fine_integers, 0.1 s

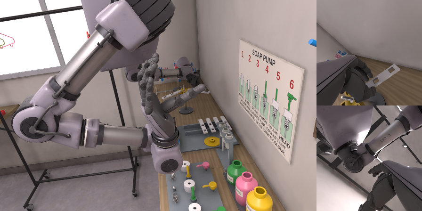R 70 -302 594, 60 -28 75, -75 12 65, 96, tips 15 -12 123, 26 105 124, 5 106 125, -16 106 122, -40 102 103. L 445 537 173, 1 0 -100, -70 -71 -1, 23, tips 15 -28 123, 22 -66 125, 5 -66 125, -12 -43 56, -28 -40 51. Base. Camera -64 -724 747, 18 88 -44, 96 -26 -14
7040,-30155,59353,7018,3472,12765,9600,1504,-1209,12305,2592,10548,12442,500,10636,12531,-1611,10622,12173,-3973,10204,10318,44483,53682,17258,-29033,11890,-204,2294,1457,-2823,12336,2220,-6634,12505,500,-6600,12463,-1175,-4261,5564,-2775,-4017,5074,0,0,0

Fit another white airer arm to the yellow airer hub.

7031,-30136,59349,7020,3470,12765,9600,1499,-1201,12307,2592,10539,12445,500,10631,12533,-1610,10615,12175,-3972,10200,10320,44101,52433,18958,-28715,12648,-205,4372,1457,-1623,12436,2320,-7734,12505,500,-7800,12463,-1175,-4161,6064,-2675,-3717,5574,1,1,0
